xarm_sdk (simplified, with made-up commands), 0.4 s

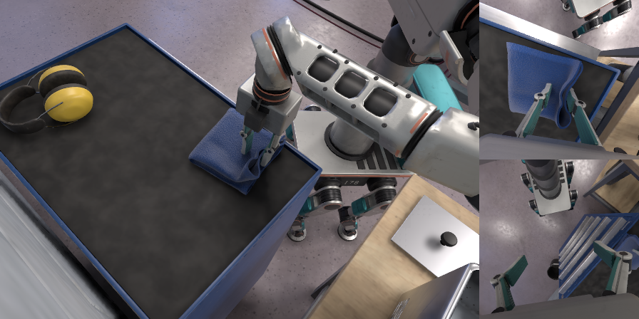R 342 12 1183, 0 0 -100, 0 100 0, 144. L 484 364 1001, 0 0 -100, -79 61 0, 36. Camera 600 775 1596, -11 -54 -83, -99 5 10
right.set_servo_cartesian([342.4, 11.8, 1182.8, 180.0, -0.1, 180.0])
right.set_gripper_position(849)
left.set_servo_cartesian([484.4, 364.4, 1000.8, 179.8, -0.2, -127.7])
left.set_gripper_position(214)

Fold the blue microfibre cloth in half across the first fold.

left.set_servo_cartesian([488.1, 368.1, 1024.7, 179.8, -0.2, -127.6])
